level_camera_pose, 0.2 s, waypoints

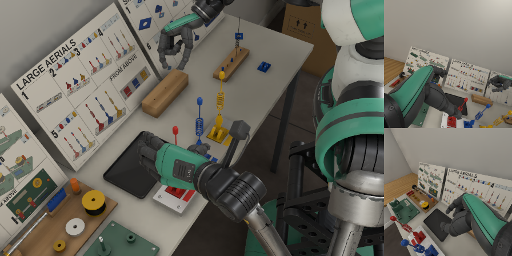R -51 799 908, -10 73 -68, -99 0 14, 15, tips 15 26 125, 15 67 126, 6 44 74, -10 40 66, -22 39 59. L -33 710 575, -5 57 82, 98 17 -6, 96, tips 15 12 123, 21 -106 124, 4 -106 125, -13 -107 122, -28 -104 102. Base. Camera 1081, 0 76 65, 100 0 0
R487700477490573432401500514015t500500500i500500500m500500500r500500500l500500500 L492677394495557582598517494096t500500500i500500500m500500500r500500500l500500500 B500500500

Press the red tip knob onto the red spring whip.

R485695465492575435401500512007t499505500i500493500
